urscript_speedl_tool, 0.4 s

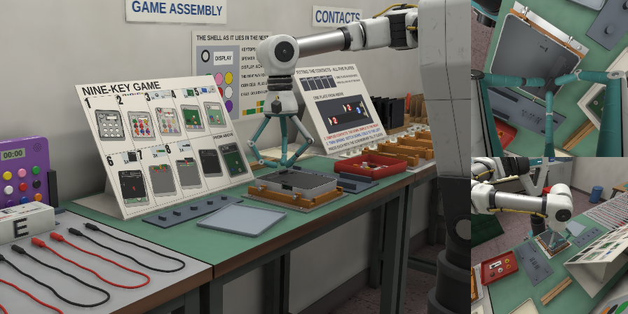R 114 329 1253, 5 100 -6, -75 7 65, 23, tips 0 -17 167, 16 9 168, -16 9 168. Camera 1151, 0 22 98, 100 -1 0

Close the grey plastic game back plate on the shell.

speedl(in_tool([0.003, -0.011, 0.001, 0.00, 0.00, 0.00]), a=5)
rq_move(234)
set_thumb([0.000, 0.011, 0.000])
set_index([-0.012, -0.007, -0.001])
set_middle([0.009, -0.005, 0.000])
